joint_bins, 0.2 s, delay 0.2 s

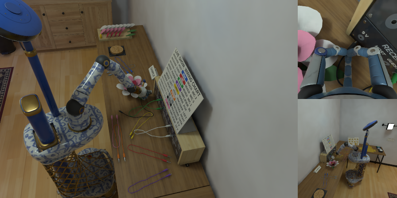R joints -30 54 -27 107 151 27 -37, 672 95 50, 69 12 -71, 6 -99 -11, 0, tips 0 -8 133, 6 3 130, -7 7 134. Torso joints 582. Base. Camera -64 -997 1430, 38 56 -74, 86 -52 5

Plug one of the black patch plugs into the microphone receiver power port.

135 127 134 123 119 122 133 0 128 126 130 131 130 130 126 130 131 128 128 128 128
